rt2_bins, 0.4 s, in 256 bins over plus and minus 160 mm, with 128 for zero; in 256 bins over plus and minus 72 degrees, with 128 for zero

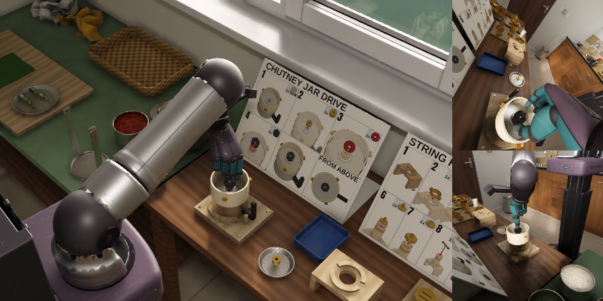R 528 169 160, 0 1 -100, -32 -95 -1, 25, tips 15 18 124, 15 72 125, 6 43 74, -10 40 66, -21 39 60. Base. Camera -172 -655 1313, 45 55 -71, 77 -64 0

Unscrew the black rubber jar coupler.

0 126 129 126 128 128 50 187 128 128 128 128 128 128 128 128 128 128 128 128 128 128 128 128 128 128
